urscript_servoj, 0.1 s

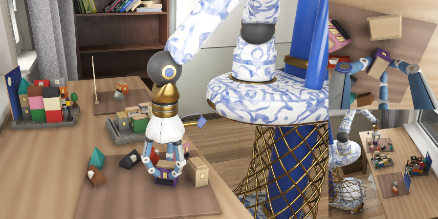R joints -61 53 -37 102 46 42 -60, 450 265 53, 0 0 -100, 51 86 0, 36, tips 0 -36 147, 18 11 147, -18 12 147. Torso joints 531. Base. Camera 617 835 447, -26 -89 -37, -96 28 -1
servoj([-1.0681, 0.9272, -0.6400, 1.7726, 0.8091, 0.7280, -1.0514])
rq_move(190)
set_thumb([0.000, -0.036, 0.147])
set_index([0.018, 0.011, 0.147])
set_middle([-0.018, 0.012, 0.147])
set_torso([0.531])
set_base([0.000, 0.000, 0.0000])

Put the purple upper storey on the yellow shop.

rq_move(222)
set_thumb([0.000, -0.027, 0.145])
set_index([0.012, 0.005, 0.146])
set_middle([-0.012, 0.005, 0.146])
set_base([0.000, 0.000, 0.0002])
